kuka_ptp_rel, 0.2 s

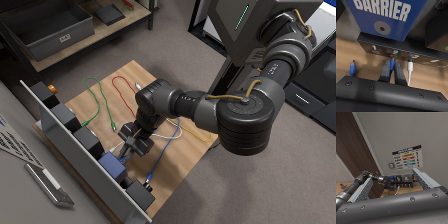R joints 115 40 -51 141 -61 -20 -23, 410 -43 544, 57 82 -7, 81 -58 -8, 110. L joints 100 42 -125 102 -64 -38 4, 613 420 48, 53 37 -77, 57 -82 0, 14. Torso joints 697. Base. Camera 592 605 699, -23 -45 -86, -96 23 14

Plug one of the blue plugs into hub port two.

R: PTP_REL {A1 -0.24, A2 -0.20, A3 -0.11, A4 -0.29, A5 0.05, A6 -0.12, A7 -0.37}
L: PTP_REL {A1 -0.28, A2 0.10, A3 0.14, A4 -1.79, A5 1.29, A6 0.70, A7 -2.10}
L: GRIP(0.0)
